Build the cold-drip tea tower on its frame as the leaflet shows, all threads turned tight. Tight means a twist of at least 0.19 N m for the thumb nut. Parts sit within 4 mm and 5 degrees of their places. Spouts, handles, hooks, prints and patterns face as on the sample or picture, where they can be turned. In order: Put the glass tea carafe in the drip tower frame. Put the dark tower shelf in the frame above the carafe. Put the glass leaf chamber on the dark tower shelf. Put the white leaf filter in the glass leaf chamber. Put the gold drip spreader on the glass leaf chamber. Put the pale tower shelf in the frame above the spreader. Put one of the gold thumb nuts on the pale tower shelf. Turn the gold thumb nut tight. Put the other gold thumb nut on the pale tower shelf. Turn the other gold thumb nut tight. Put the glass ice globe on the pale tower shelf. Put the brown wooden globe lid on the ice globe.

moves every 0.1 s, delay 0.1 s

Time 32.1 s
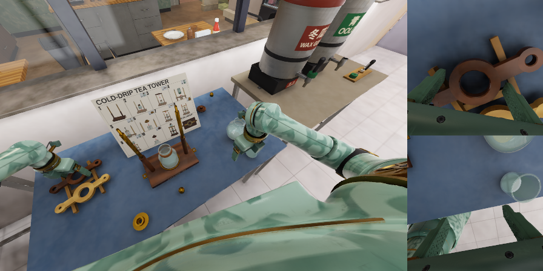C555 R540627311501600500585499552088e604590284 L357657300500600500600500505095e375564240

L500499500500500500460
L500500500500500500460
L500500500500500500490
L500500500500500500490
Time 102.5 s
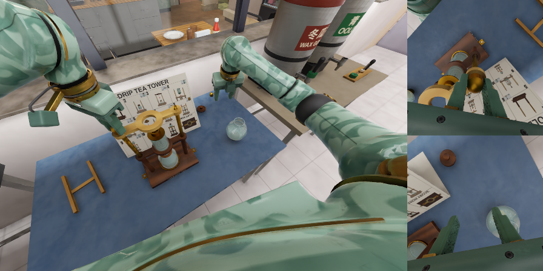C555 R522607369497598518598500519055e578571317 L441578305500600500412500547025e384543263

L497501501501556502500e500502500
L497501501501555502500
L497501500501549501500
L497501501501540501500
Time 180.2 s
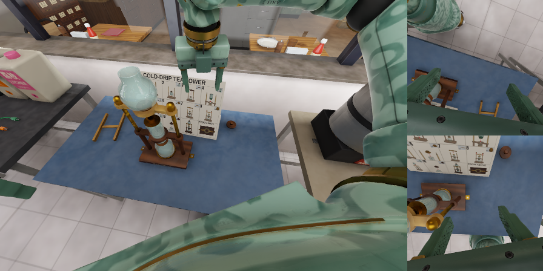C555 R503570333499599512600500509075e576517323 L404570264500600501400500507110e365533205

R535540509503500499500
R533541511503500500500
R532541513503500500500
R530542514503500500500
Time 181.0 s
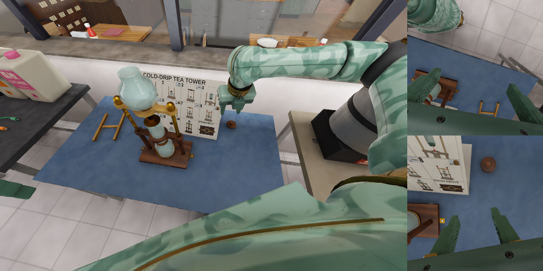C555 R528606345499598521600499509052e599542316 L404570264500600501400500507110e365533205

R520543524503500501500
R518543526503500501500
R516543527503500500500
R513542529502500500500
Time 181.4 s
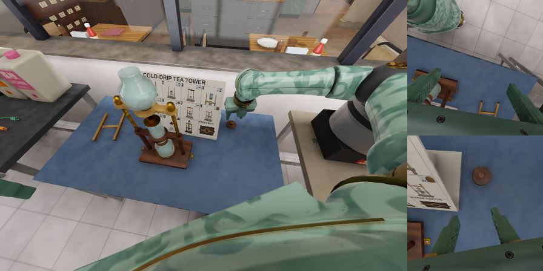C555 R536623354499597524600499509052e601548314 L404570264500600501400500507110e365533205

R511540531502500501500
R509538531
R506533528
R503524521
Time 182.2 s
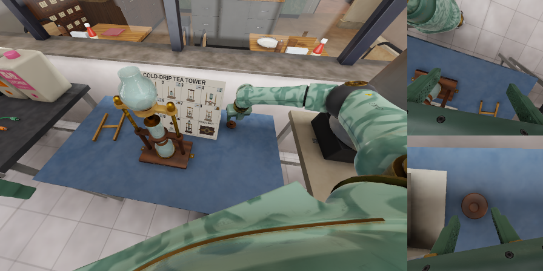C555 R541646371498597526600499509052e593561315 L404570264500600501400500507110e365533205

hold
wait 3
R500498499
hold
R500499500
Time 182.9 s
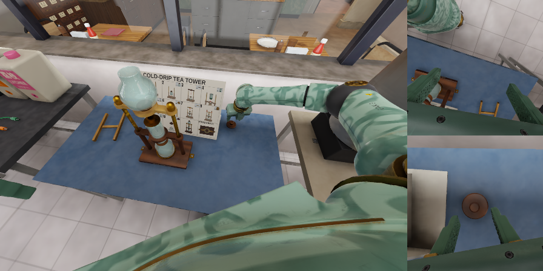C555 R541645371498597526600499509052e593560315 L404570264500600500400500507110e365533205

hold
hold
R499506501500501500500
R499513504
R499519506
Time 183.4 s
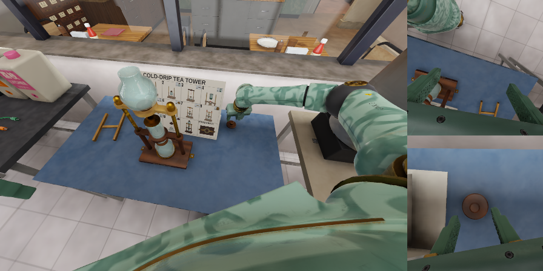C555 R541646372498597526600499509052e592561316 L404570264500600501400500507110e365533205

R499522507500500501500e487509503
R500520505
R499513504
R500508502
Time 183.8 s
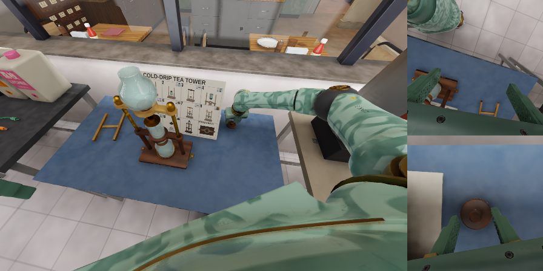C555 R541655374498597526600500508052e587565317 L404570264500600501400500507110e365533205

R500504501
hold
hold
R500499500500500500460
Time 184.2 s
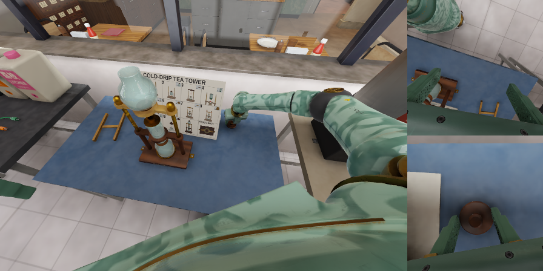C555 R541657375498597526600500508052e586566317 L404570264500600501400500507110e365533205

R500500500500500500460
R500500500500500500460
R500500499500500500490
R501500499500500500490
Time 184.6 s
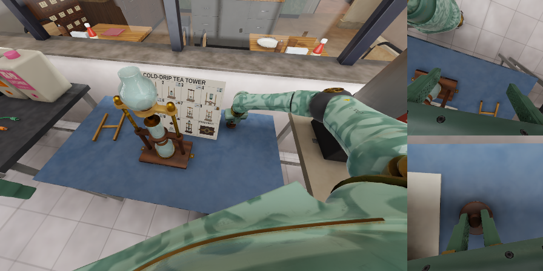C555 R541657375498597526600500508020e586566317 L404570264500600501400500507110e365533205

R501500500500500500490
hold
R500500500
hold
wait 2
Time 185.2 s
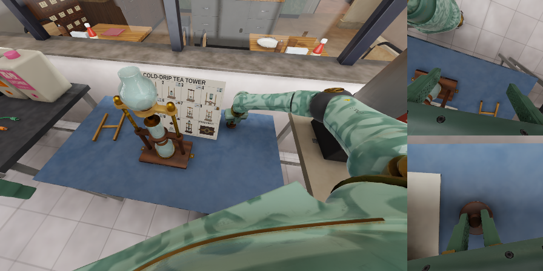C555 R541657375498597526600500508020e586566317 L404570264500600501400500507110e365533205

R500493500
R501485499
R504475496
R507469492
R505461486
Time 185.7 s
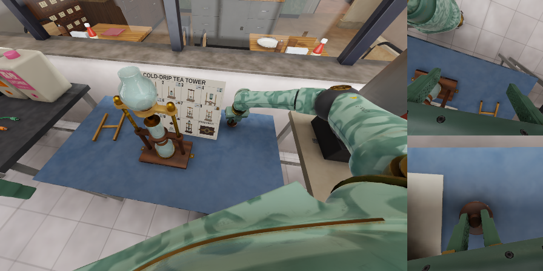C555 R542650374498597526600500508020e592561316 L404570264500600500400500507110e365533205

R499454481
R493452478
R489453477
R486454477e507478500
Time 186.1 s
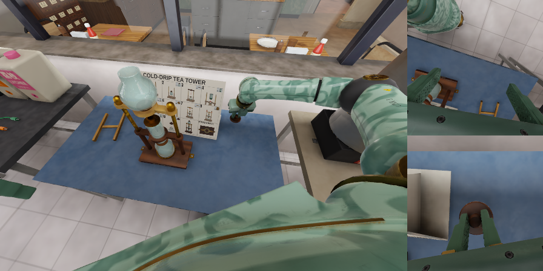C555 R541634367497596526600500508020e598555314 L404570264500600500400500507110e365533205

R483454476
R482455476
R480455476
R478456477
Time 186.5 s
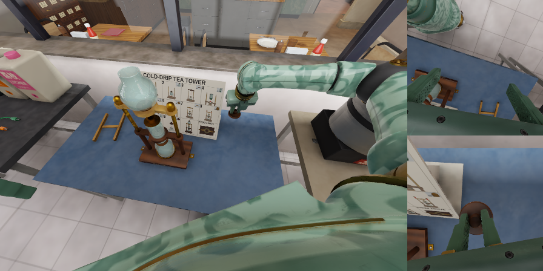C555 R534612357497596526600501508020e601544315 L404571264500600500400500507110e365533205

R477456477500499499500
R476457477
R475457478
R473457478
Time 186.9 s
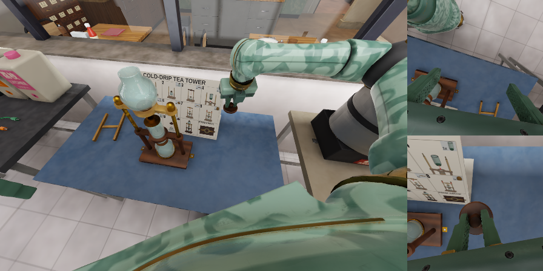C555 R524594347498596527600500509020e595535318 L404571264500600500400500507110e365533205

R472458479
R471459480
R470459480
R469459481
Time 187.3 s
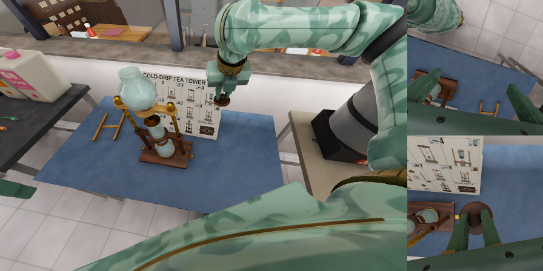C555 R514579340498596526600500509020e587526321 L404571264500600500400500507110e365533205

R468460482
R466462484
R464463485
R462464487
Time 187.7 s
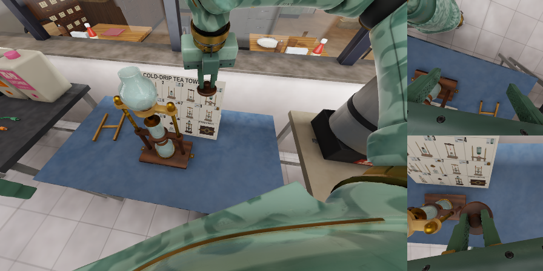C555 R500562333498597526600500508020e574511321 L404571264500600500400500507110e365533205

R461465489
R458468492
R455472495
R452478500e452492490
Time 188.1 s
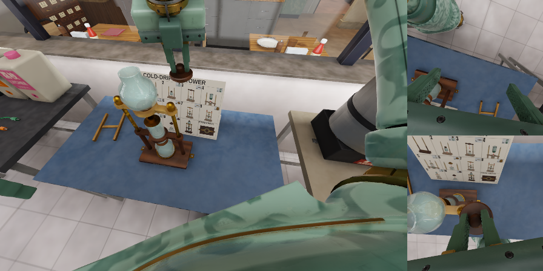C555 R483547329498597526600499508020e556499318 L404571264500600500400500507110e365533205

R451484505e451499490
R452495508e452507491
R456502509
R466507506
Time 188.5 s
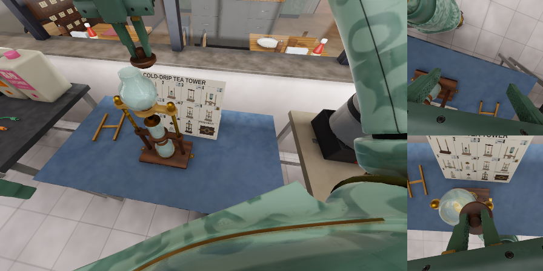C555 R460541330499597525600499508020e531499312 L404570264500600500400500507110e365533205

R478507503
R490505501
hold
hold
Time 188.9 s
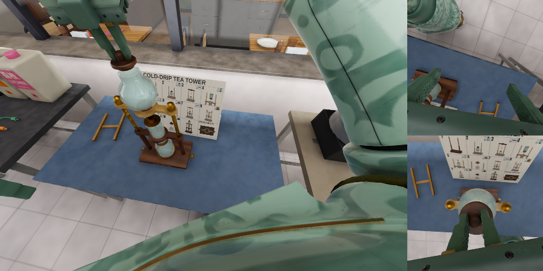C555 R452543331498597526600499508020e525501310 L404570264500600501400500507110e365533205

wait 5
R501500500
hold
R501499500
hold
R500501499
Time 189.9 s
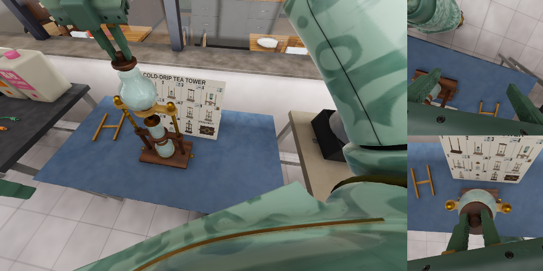C555 R452543332498597526600500508020e525501311 L404570264500600501400500507110e365533205

R500505499
R500508499
R500509500500500501500
R500509500
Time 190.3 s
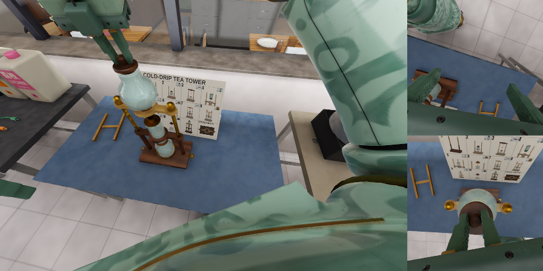C555 R452546331498597526600500508020e525502312 L404570264500600501400500507110e365533205

R500507500
R500505499
hold
hold
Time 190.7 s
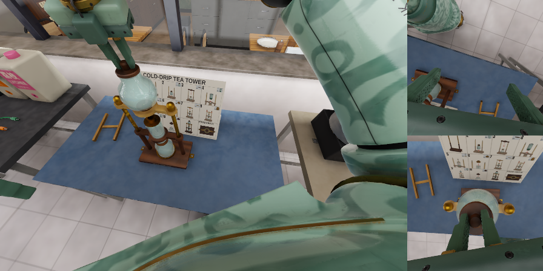C555 R452548332497596526600501508020e526504312 L404570264500600501400500507110e365533205

hold
R500501499500500500522
R500500499
hold
hold
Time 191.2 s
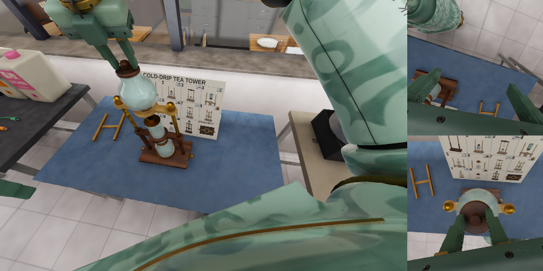C555 R452549331497596526600501508042e526504312 L404570264500600500400500507110e365533205

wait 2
R501498500
R501491500
R502483500
R509478501
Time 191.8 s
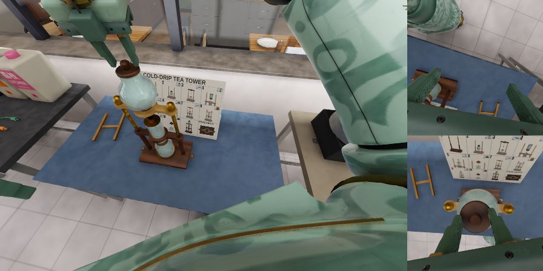C555 R452545332497596526600501508042e526502311 L404570264500600500400500507110e365533205

R519477503
R534482506
R545490509
R550499507
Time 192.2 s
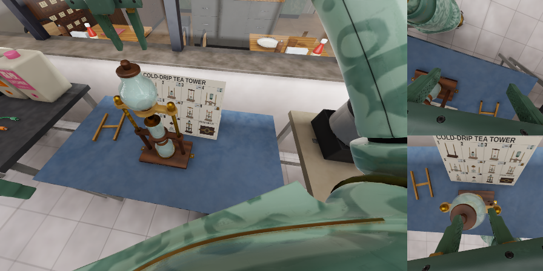C555 R465538334497596527600501509042e538497314 L404570264500600501400500507110e365533205

R551505504e550503512
R548508502e547505509
R544509500500500499540e543508507
R534507499500500499540e532505503
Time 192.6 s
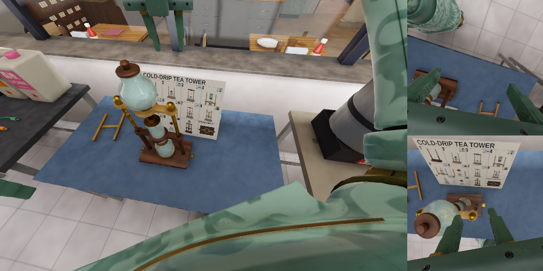C555 R485540335497596527600501509042e558499318 L404570264500600501400500507110e365533205

R523504499499500499540
R511502499499500499539
hold
hold
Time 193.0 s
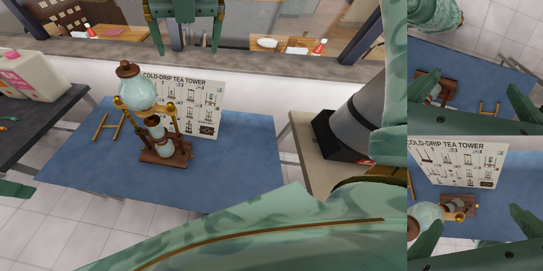C555 R491542335497596526600500509110e564500318 L404571264500600501400500507110e365533205

hold
hold
hold
hold
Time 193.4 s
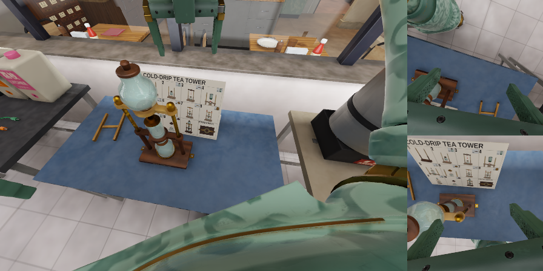C555 R491542335498596526600500509110e564500318 L404571264500600501400500507110e365533205

hold
hold
hold
hold
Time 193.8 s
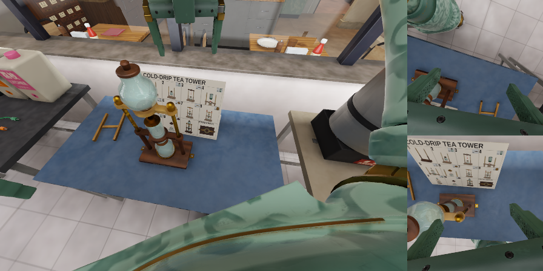C555 R491542335498596526600500509110e564500318 L404571264500600501400500507110e365533205

done
